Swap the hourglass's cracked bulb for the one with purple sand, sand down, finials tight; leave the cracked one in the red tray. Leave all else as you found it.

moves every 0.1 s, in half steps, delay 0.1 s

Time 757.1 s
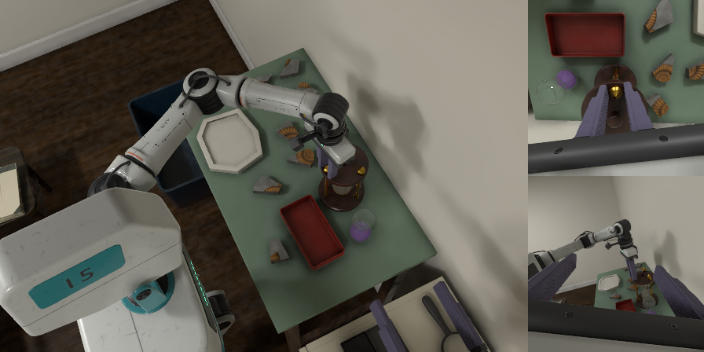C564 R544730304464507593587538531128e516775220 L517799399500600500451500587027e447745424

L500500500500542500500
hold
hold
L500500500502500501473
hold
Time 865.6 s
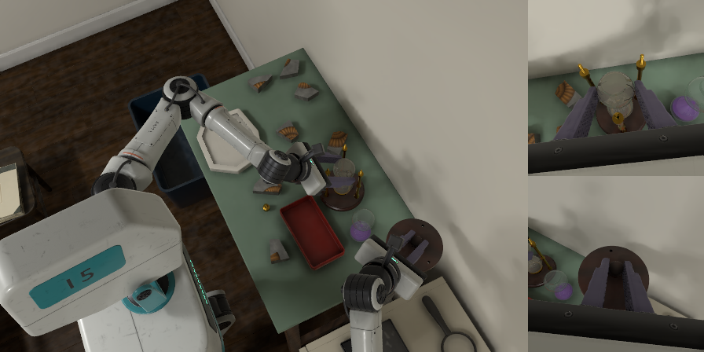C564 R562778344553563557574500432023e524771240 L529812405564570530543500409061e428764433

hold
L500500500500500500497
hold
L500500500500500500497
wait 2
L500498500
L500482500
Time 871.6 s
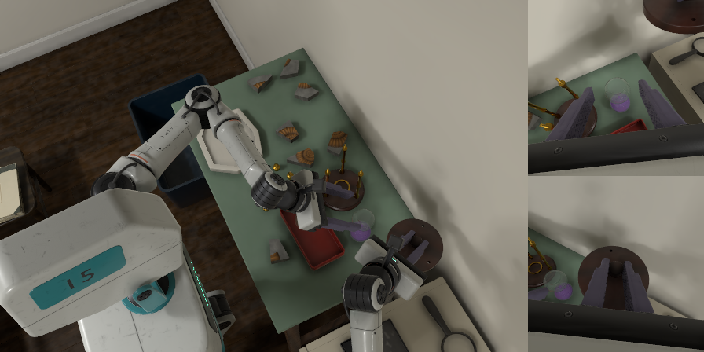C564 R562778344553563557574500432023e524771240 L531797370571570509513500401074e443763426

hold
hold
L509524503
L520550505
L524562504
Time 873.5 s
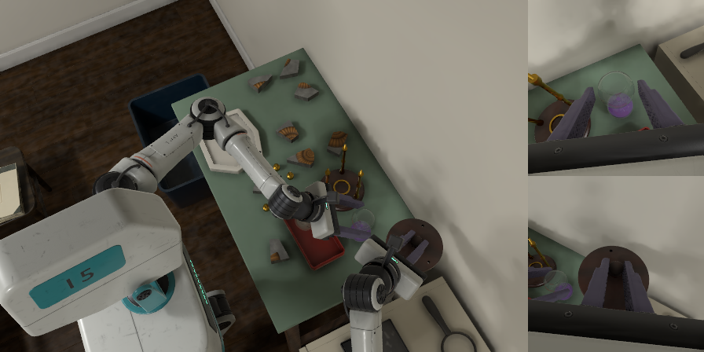C564 R562778344553563557574500432023e524771240 L539816371571570509513500401070e444772423

L500500500500500500497
L499500502500500500497
L499500502500500500497
L500500500500500500497
L500500500500500500497
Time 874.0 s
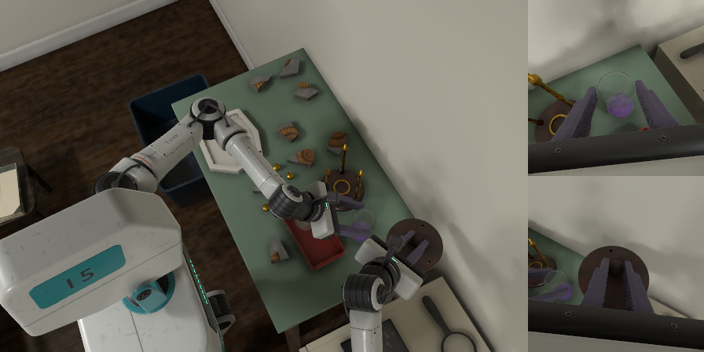C564 R562778344553563557574500432023e524771240 L539816371571570509513500401062e444772423

L500500500500500500497
L500500500500500500497
L500500500500500500497
L500500500500500500497
hold
L500490500
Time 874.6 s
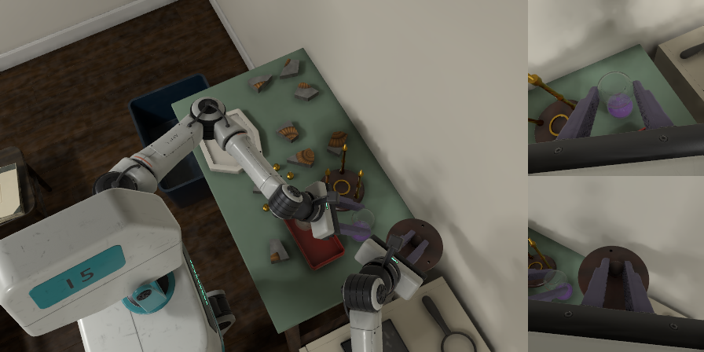C564 R562778344553563557574500432023e524771240 L539816371571570509513500401056e444772423

L500470500500496500497
L499446502500494500500
L499426502500492500500
L497412508500490500500
L495404515500488500500e515448501
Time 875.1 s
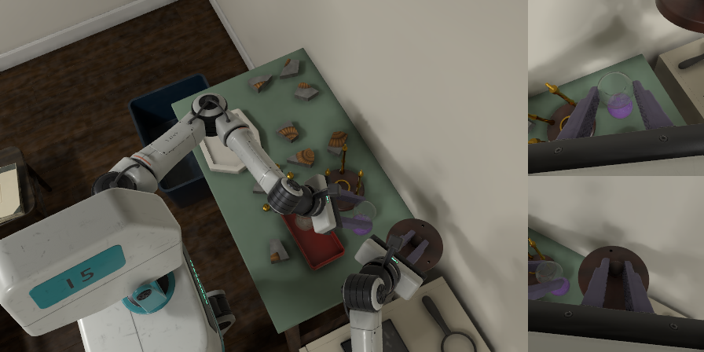C564 R562778344553563557574500432023e524771240 L539803372570570513518500402056e446767423

L494400521500488500500e513442500
L494398523500488500500
L492402527500488500500
L490406533500488500500
L486424544500488500500
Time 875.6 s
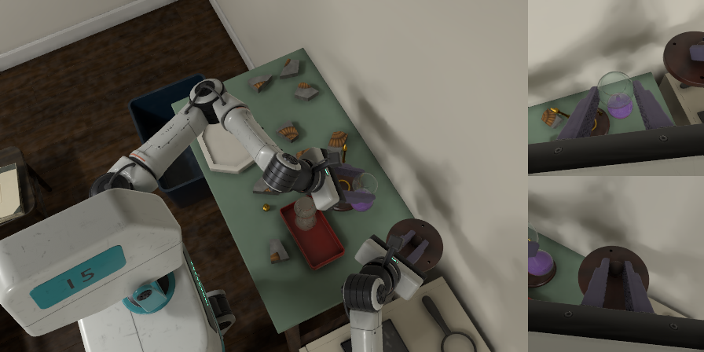C564 R562778344553563557574500432023e524771240 L537776378568570521529500404056e449753422

L480452563501486498500
L474478578501486498500
L472494584500490500500
L475504576500492500500
L480506563500492500500
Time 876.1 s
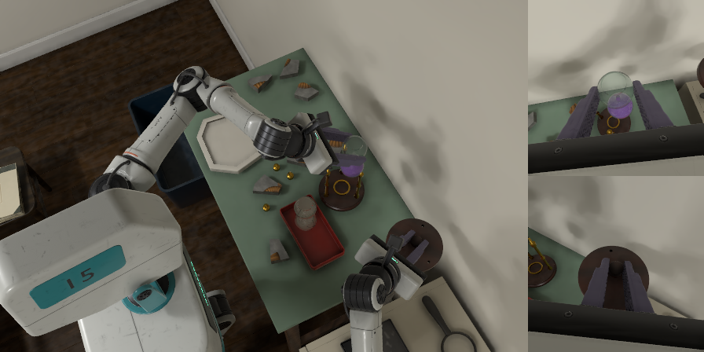C564 R562778344552563557574500432023e524771240 L531767397565570528540499408056e441748428

L488504540502494501500
L495502515
L499500502
hold
hold
L498530499
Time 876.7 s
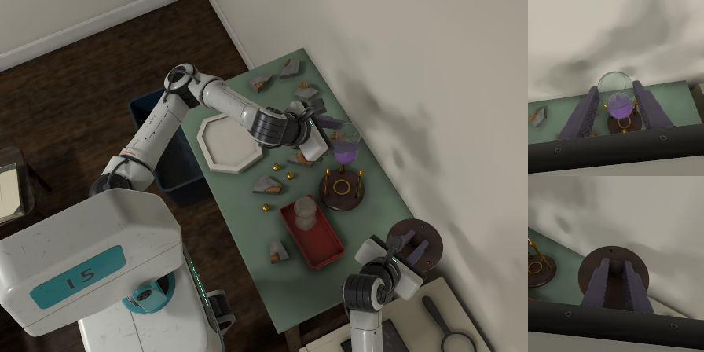C564 R562778344553563557574500432023e524771240 L529768405564570530543500409056e435750432

L498564499
L499584502e480532508
L499592502
L499596497
L498596499
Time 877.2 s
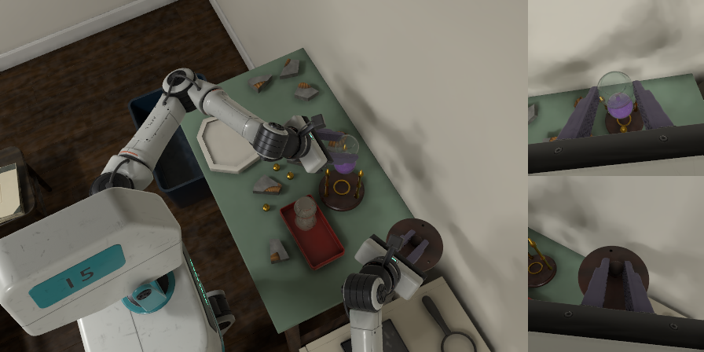C564 R562778344552563557574500432023e524771240 L529785405564570531543500410056e431757433

L498590499
L498582499
L500562500
L500540500
L499524497
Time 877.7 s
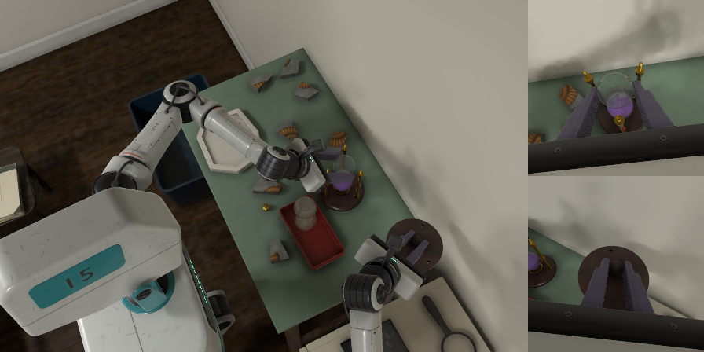C564 R562778344552563557574500432023e524771239 L528808405564570531543500410056e428768433

L498514499
L500506500
hold
hold
L500502500498500499514
hold
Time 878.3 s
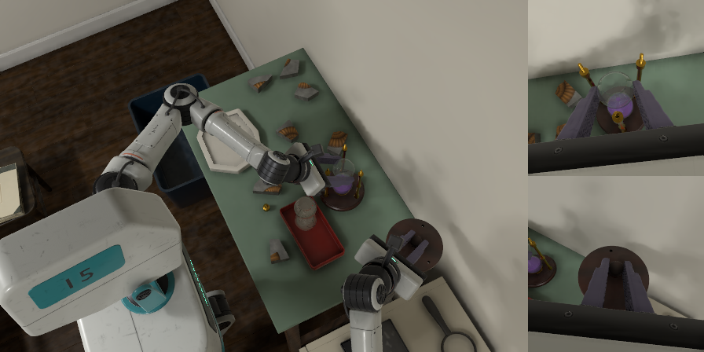C564 R562778344553563557574500432023e524771239 L528812405564570531543500410056e428769432

L500502500500500500500
hold
hold
hold
R490500516500498500500 L496490499
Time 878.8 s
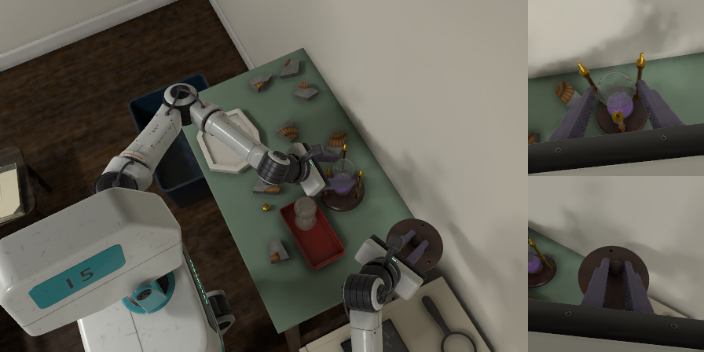C564 R562778344553563557574500432023e524771239 L528812405564570530543500410070e427769432

R477504541500492500500 L489470494
R463506568500488500500 L480450491e497470509
R452508587501486498500 L474434489e499464508
R445510595501482498500 L465434492500508500500
R444510597502482501500 L455448501499524502500
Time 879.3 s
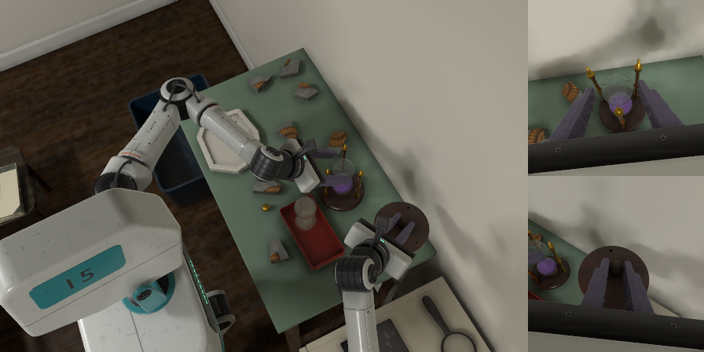C564 R553780361547563562580500440023e524772254 L524800402565570530542500409070e425763435

R443510599502482501500 L447466511499540502500
R443510601500482500500 L441482517500552500500
R444510597500482500500 L438492520500558500500
R445510593501482498500 L439496521499560502500
R449510590503482499500 L443496522498556499500
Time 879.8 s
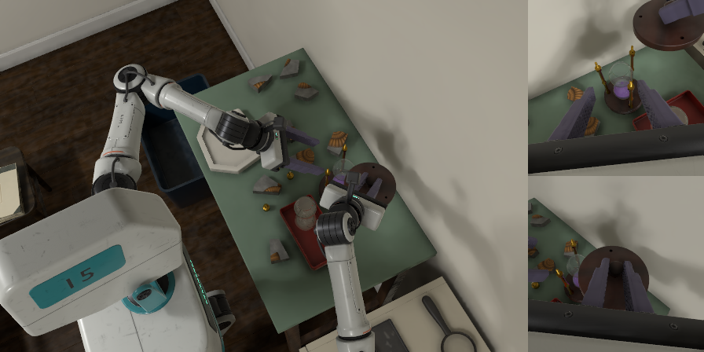C564 R540783386536564568588500453023e522771272 L509793406571571504505501400070e397757439

R450512586502482501500 L448496522498550499500
R461518569502486501500 L460496516500536500500
R478528537500490500500 L483498507500518500500
R494528511500492500500 L496500501500506500500
R500516500
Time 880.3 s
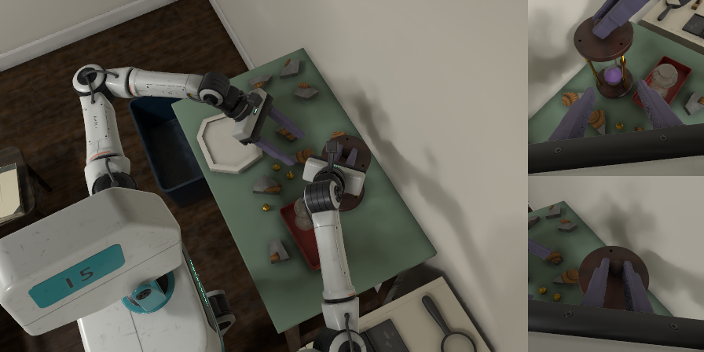C564 R528788406527563573594500466023e516771286 L498792411567570477467500405070e378752436

hold
hold
hold
R501500498
R499504497
R498510499
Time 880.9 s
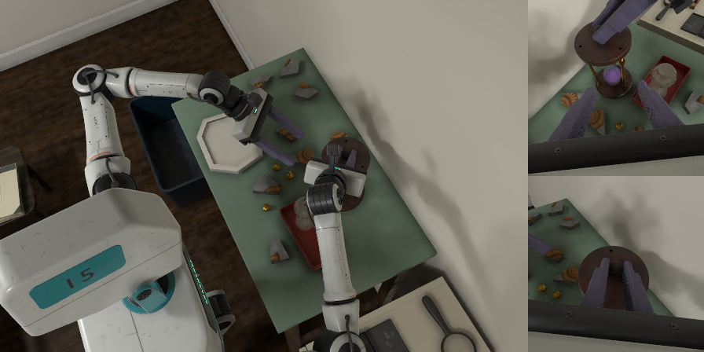C564 R528790406525563573595500468023e516772285 L498792410567570476467500406070e378752436

R500512500
R500510500
R500510500
R500510500
R501510498
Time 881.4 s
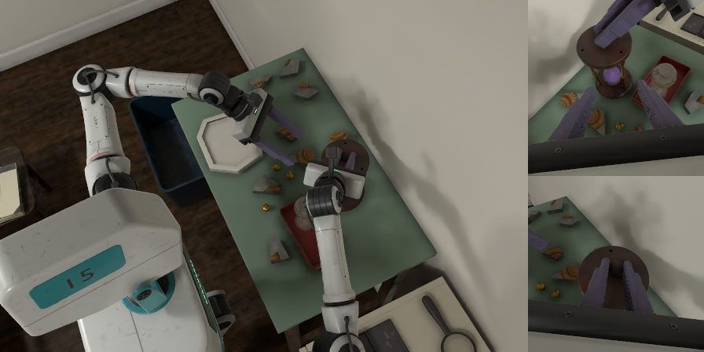C564 R528793406525563573595500468023e516774285 L498792410567570476467500406070e378752436

R501508498
R500508500
R500510500
R500510500
R500508500
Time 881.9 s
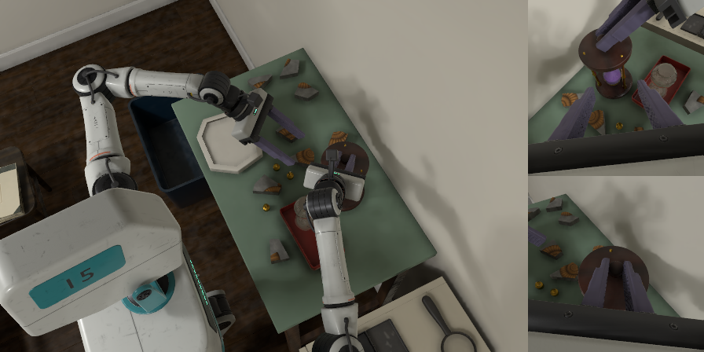C564 R528796406525563573595500468023e515776284 L498792410567570476467500406070e378752436

hold
hold
R500504500500500500512 L499530504503498516497
R501500498 L493560508508498531500
R498480489 L492574510512498538500
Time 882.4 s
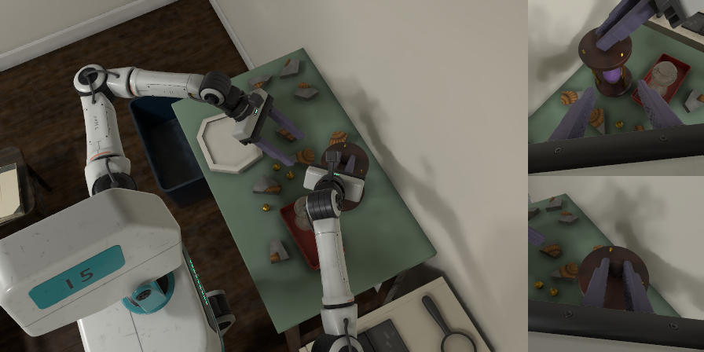C564 R528796406525563574595500468023e515776284 L498795411564574477467499405070e381753437

R496454475500502500500 L490578511512496543500
R506444453500506500500 L488578510514494545497
R524448434500508500500 L488576510514496543500e583514504
R539458421500512500500 L488576510514496543497
R546466412499516502500 L487572512515496541500
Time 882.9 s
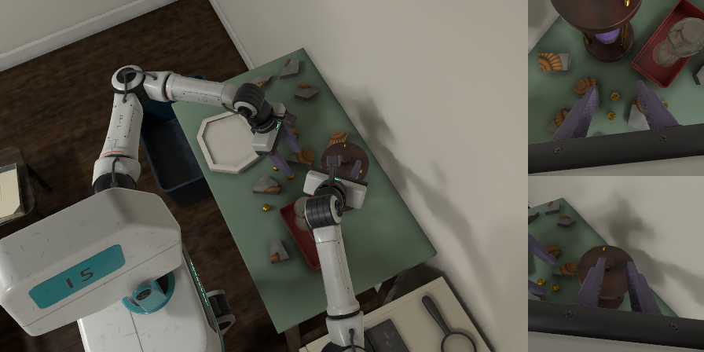C564 R530786396528563573593500464035e519772278 L495816413531595489471498404064e401758439

R551470410499518502500 L488568510514496539497
R551474412500516500500 L491556507512496532500
R543478426500514500500 L494530504506498519497
R532484446498512499500 L497508501
R517490470 L499500502500500500497
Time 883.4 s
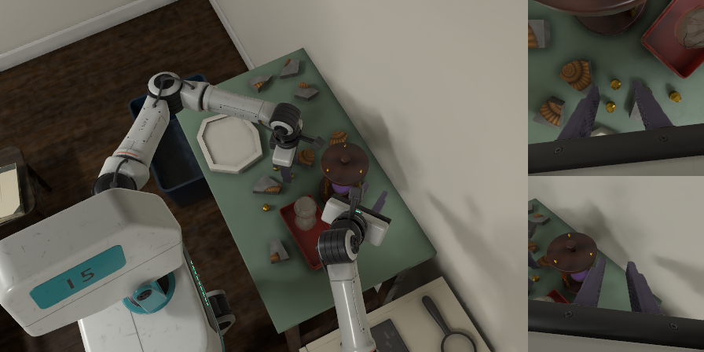C564 R543778372538562568587501451035e524771260 L492832416500600500474499403055e420763436

hold
L500500500501500498497
hold
L500500500500500500497
hold
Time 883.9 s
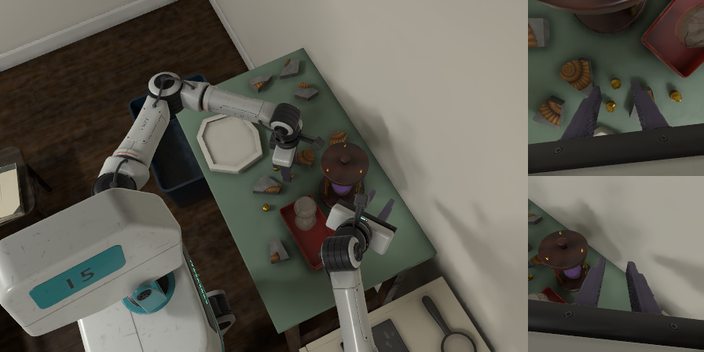C564 R545776368540563567586500448035e525770258 L492832416500600500474500403049e420763436

L500500500500500500497
L500500500
L500500500500500500497
L500514500
L500534500500500500497
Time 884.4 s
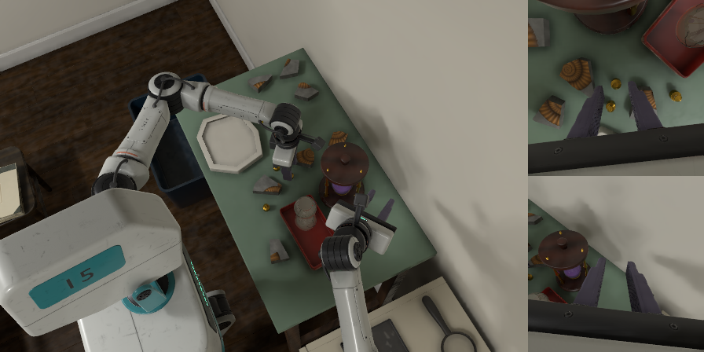C564 R545776368540563566586500448035e525770258 L492832416500600500474500403040e420763436

L501544498
L501542498500500500497
L500526500
L500510500
hold
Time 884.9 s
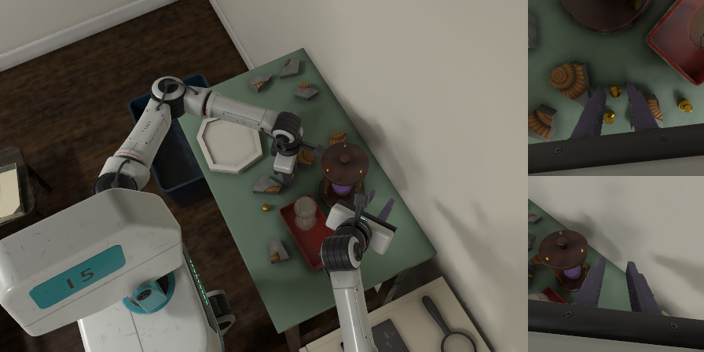C564 R545777368540563566586500448035e525770258 L492841416499600500474500403034e420766435

hold
L500500500500500500466
hold
hold
hold
L500490500500492500500
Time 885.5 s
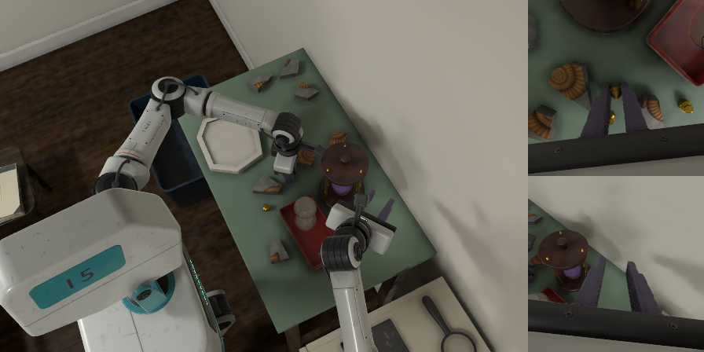C564 R545777368540563566586500448035e525770258 L492842416500600500474500403018e420766435

L502462501500472500500
L504430499500452500500
L510406495500434500500
L519394494500422500500
L526390492499418502500e534460495
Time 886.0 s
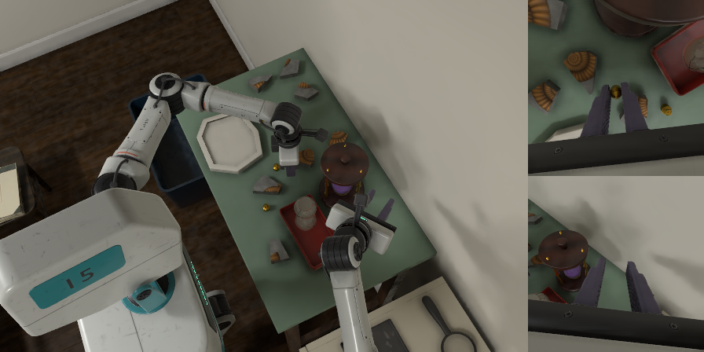C564 R545776368540563566586500448035e525770258 L493828415500600500509500400018e421762436

L529390491499418502500e541456491
L529392489500420500500e542450490
L532398488500420500500e544440484
L542414483499420502500e549428477
L557436476500420500500e560444468
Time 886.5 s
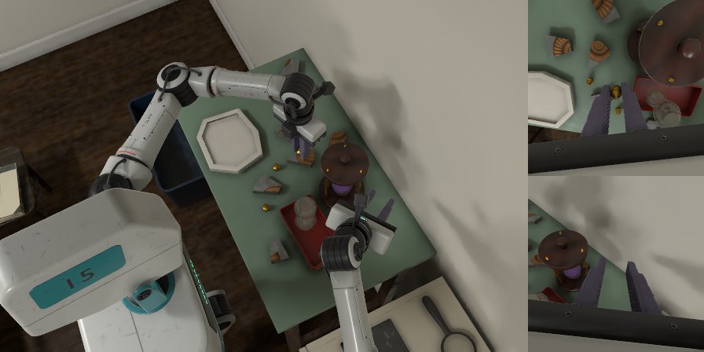C564 R545776368540563566586500448035e525770258 L501798413500600499576499435018e431749433

L578464466503420499500e578468456
L594486457502418501500e585476441
L602496452500418500500e591482429
L604498454501420496500
L596506458503422497500
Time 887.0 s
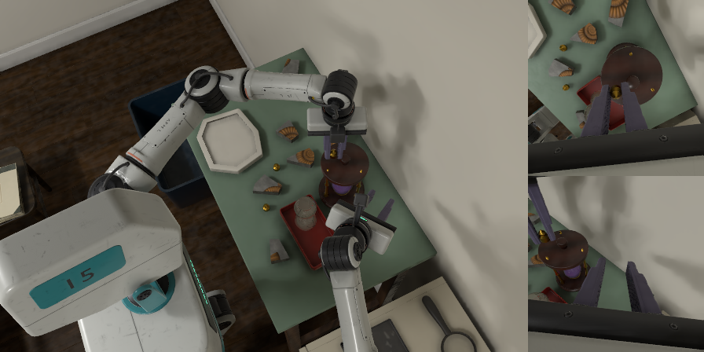C564 R545776368540563566586500448035e525770258 L526788401499600499599501515018e457738414

L579516464501426498500
L547530481501442498500
L517536495501462498500
L504524501501482498500
hold
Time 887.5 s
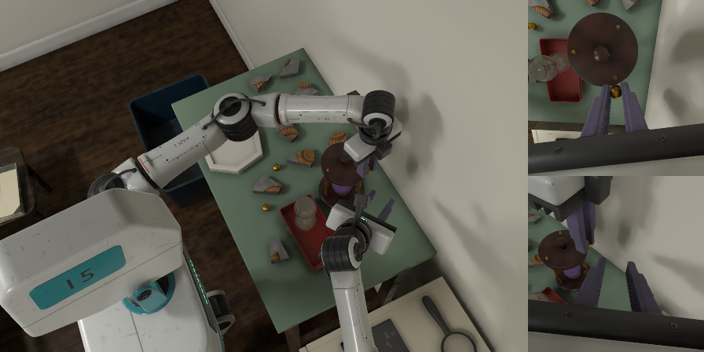C564 R545777368540563566586500448035e525770258 L539793394500600500578500562018e466739402

hold
hold
L494502506500484500500
L489504513500470500500
L489508513500468500500
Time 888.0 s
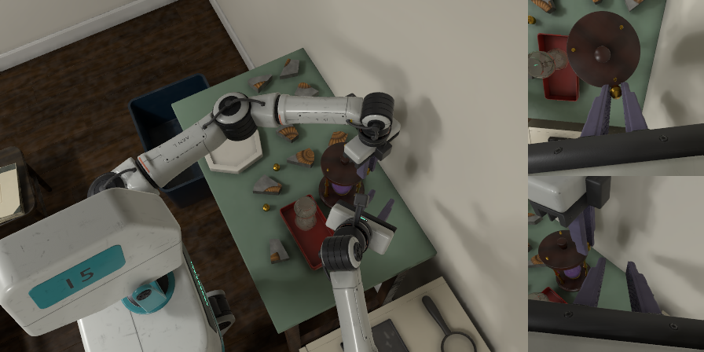C564 R545777368540563566586500448035e525770258 L539794395500600500574500568018e465740404

L492510510500474500500
L496508505500486500500
L497508501
L498508499
L500510500
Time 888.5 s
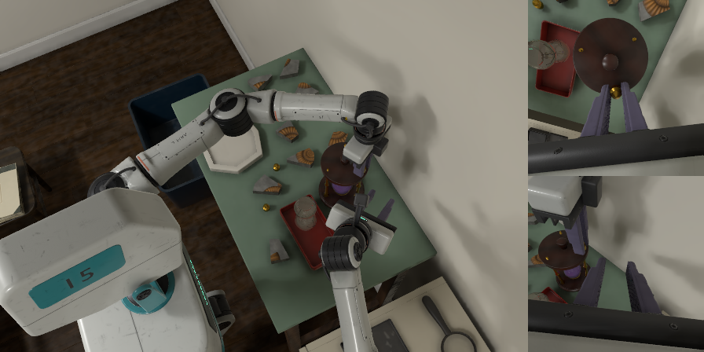C564 R545777368540563566586500448035e525770258 L537796397500600500560500580018e464741407

L500510500
L500508500
L500504500
hold
hold
L500504500500550500500
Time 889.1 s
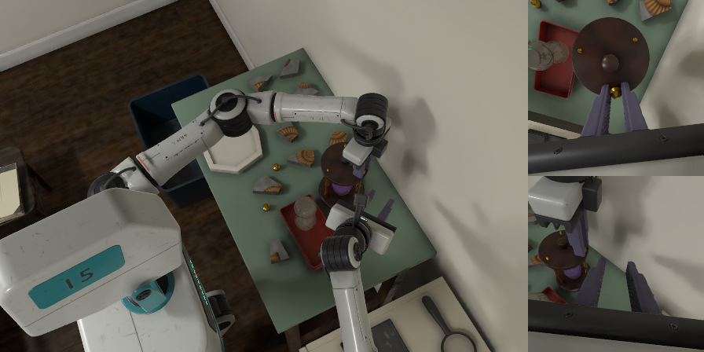C564 R545776368540563566586500448035e525770258 L537798397500600500560500580018e464742407

L500504500500600500500
L500504500500616500500
L500504500500618500500
L498504499500618500500
L498504499500618500500
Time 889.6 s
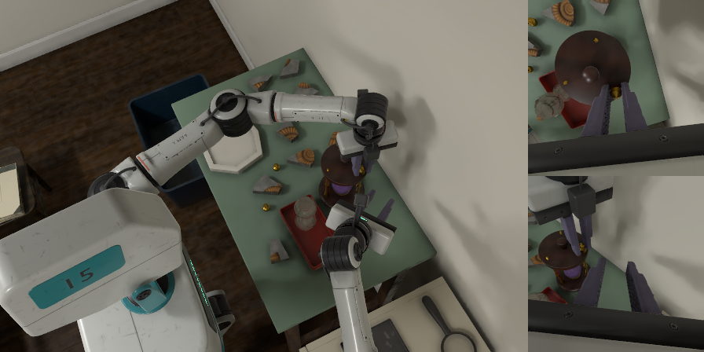C564 R545777368540563566586500448035e525770258 L537798397500600500599500512018e464742407

L498504499500618500500
L498504499500618500500
L498504499500618500500
L498504499500618500500
L497504501500618500500
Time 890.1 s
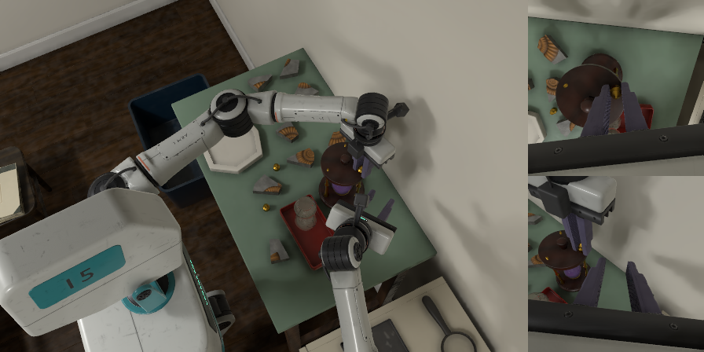C564 R545777368540563566586500448035e525770258 L538798397500600500554500416018e464742407

L497504501501618503500
L497504501501618503500
L497504501500618500500
L497504501500618500500
L497504503502618501500
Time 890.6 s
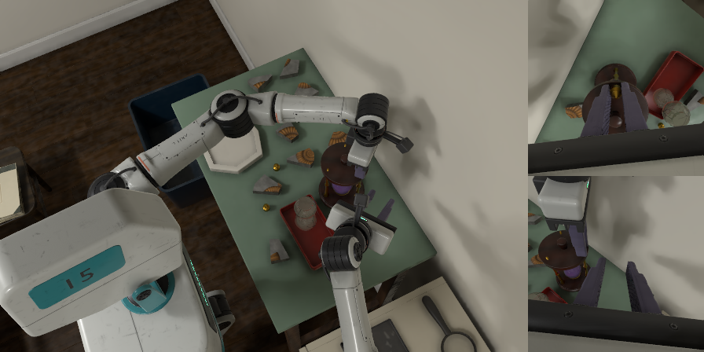C564 R545776368540563566586500448035e525770258 L538798397500600500448500414018e464742407

L497504503502618501500
L497504503502618501500
L497504503502618501500
L499504504502618501500
L499504504502618501500
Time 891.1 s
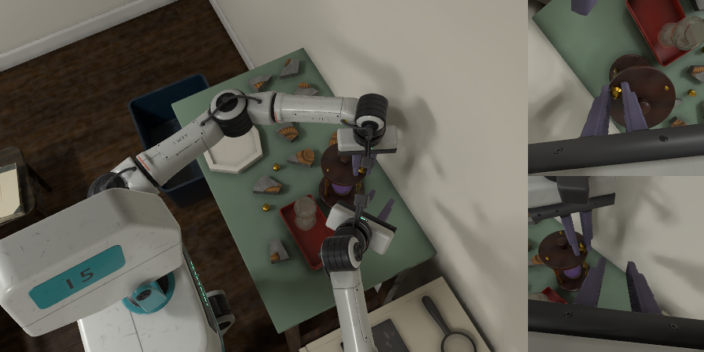C564 R545776368540563566586500448035e525770258 L537798397501600500402500520018e464743407

L499504504502618501500
L499504504502616501500
L499504502502608501500
L499504502502568501500
L499504502502524501500
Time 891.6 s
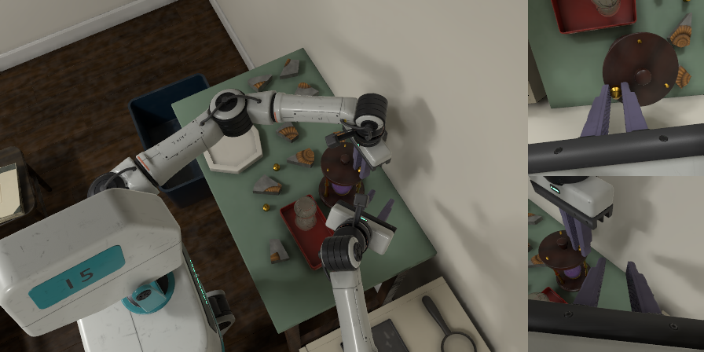C564 R545776368540563566586500448035e525770258 L537798397501600500462500592018e463743407

hold
hold
L499504502500500500510
L499504502500500500509
hold
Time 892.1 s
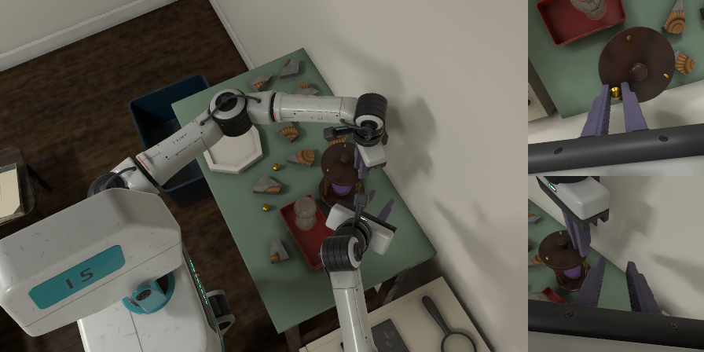C564 R545776368540563566586500448035e525770258 L537798397501600500472500596019e463743407

hold
L500500500500474500500
L500500500500428500500
L500500500500396500500
L500500500500386500500
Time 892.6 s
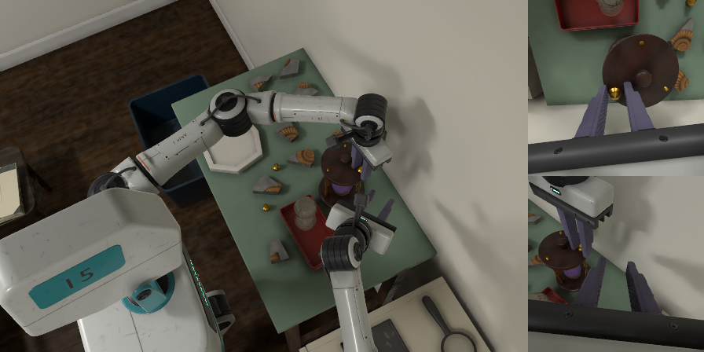C564 R545776368540563566586500448035e525770258 L537799397500600500431500573027e463743407

L500500500500384500500
L500500500500384500500
L500500500500384500500
L500498500500384500500
L500498500500384500500
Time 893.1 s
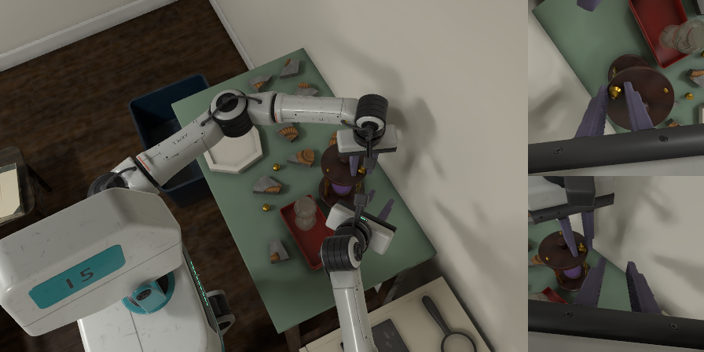C564 R545776368540563566586500448035e525770258 L537799397500600501402500481027e464743407

L500500500498384499500
L500500500498384499500
L500500500500384500500
L501500498500384500500
L500500500500384500500
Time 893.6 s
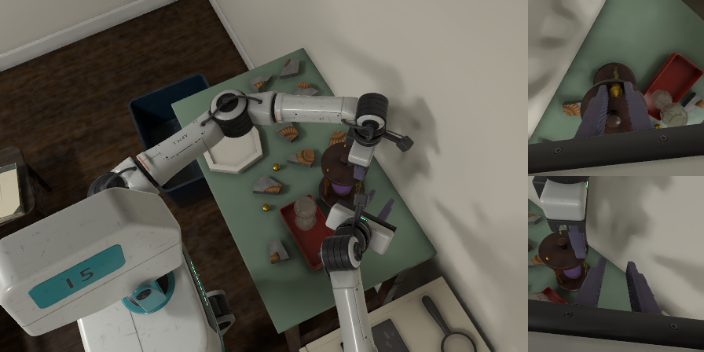C564 R545776368540563566586500448035e525770258 L537799397500600500473500404027e464743407

L499500502500384500500
L500500500500384500500
L500500500500384500500
L500500500500384500500
L500500500500384500500
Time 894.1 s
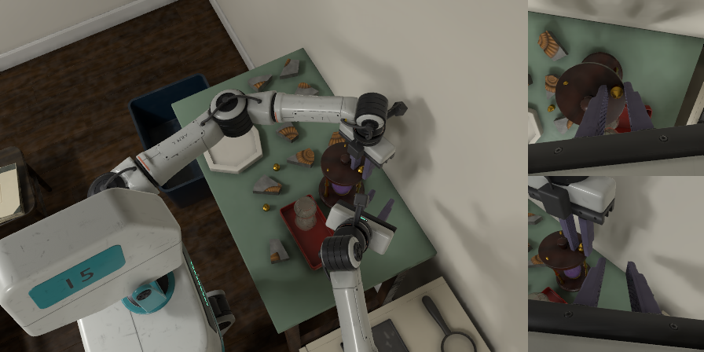C564 R545776368540563566586500448035e525770258 L537798397500600499575500433027e464743407

L500500500500384500500
L500500500500384500500
L500500500500384500500
L500498500499384502500
L500498500499386502500
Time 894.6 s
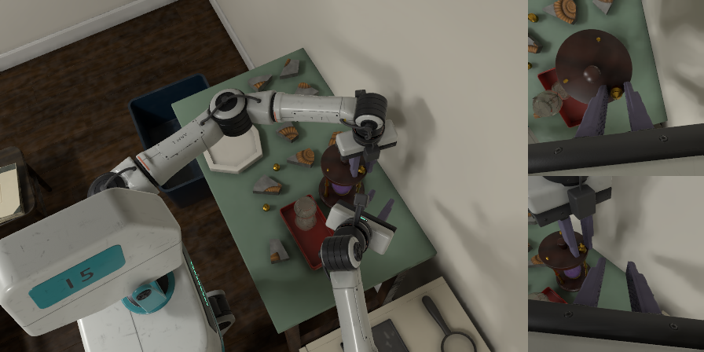C564 R545776368540563566586500448035e525770258 L537798397501600500593500537027e463743408

L501500498500412500500
L500500500500458500500
hold
hold
L500500500500500500500
hold
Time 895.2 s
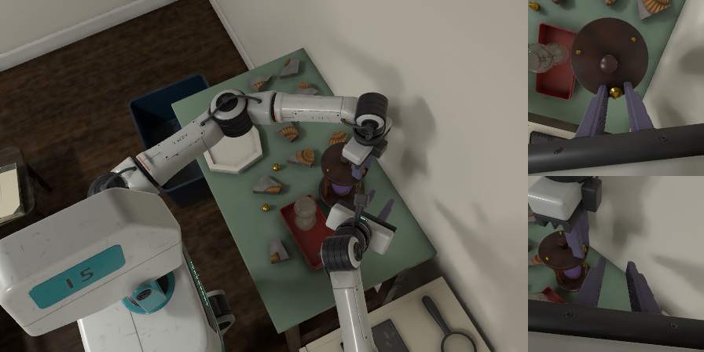C564 R545777368540563566586500448035e525770258 L537798397500600500562500578027e464743407

hold
L500500500500500500473
hold
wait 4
L500500500500526500500
L500500500500574500500
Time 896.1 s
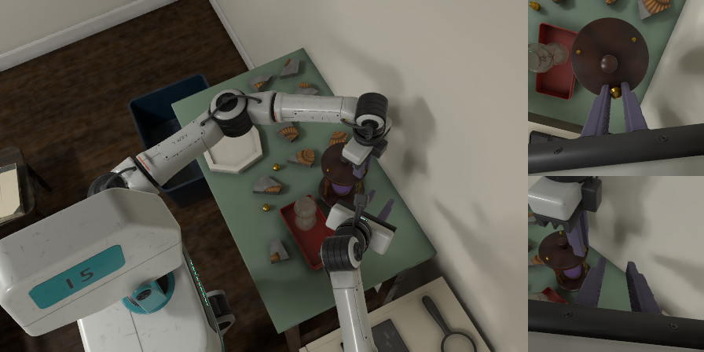C564 R545776368540563566586500448035e525770258 L537798397500600500562500578018e464743407

L500500500500606500500
L500500500500616500500
L500500500500618500500
L498500499500616500500
L498500499500616500500
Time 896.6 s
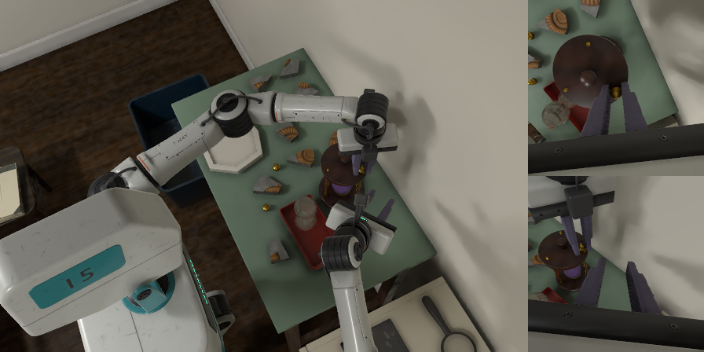C564 R545777368540563566586500448035e525770258 L537798397500600500600500497018e464743407

L498502499500616500500
L497502501500616500500
L497502501500616500500
L497502501500616500500
L499502502500618500500
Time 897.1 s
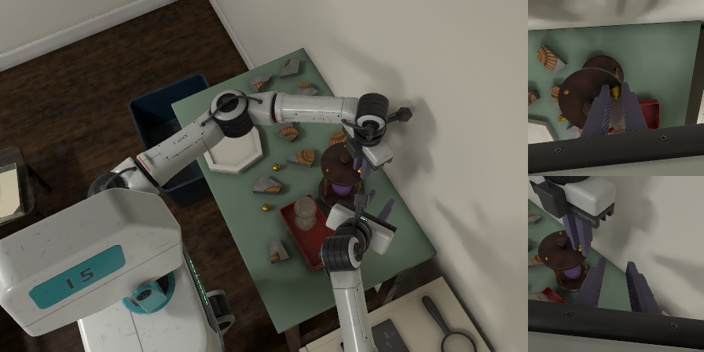C564 R545777368540563566586500448035e525770258 L537798397500600500541500409018e464743407

L499502504500618500500
L497502503500616500500
L499502504500616500500
L499502504500616500500
L499502504502616501500
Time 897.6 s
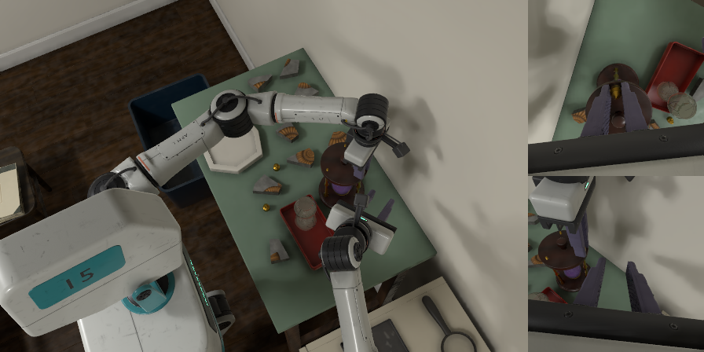C564 R545776368540563566586500448035e525770258 L537798397500600500436500423018e464743407

L499502504502616501500
L499502504500616500500
L499502504500616500500
L499502504502616501500
L499502504502616501500
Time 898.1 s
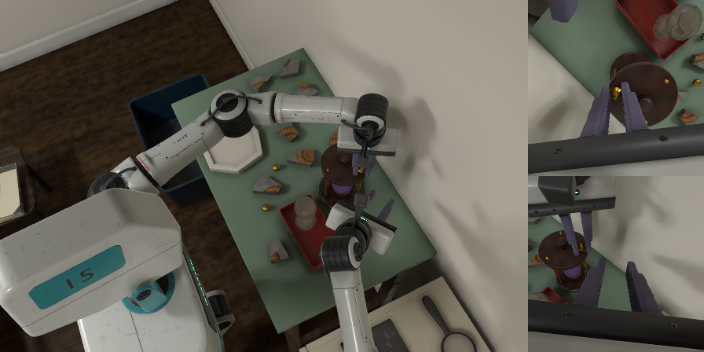C564 R545776368540563566586500448035e525770258 L537798397500600500403500524018e464743407

L499502504500616500500
L499502504500616500500
L499502504500590500500
L499502502500544500500
hold
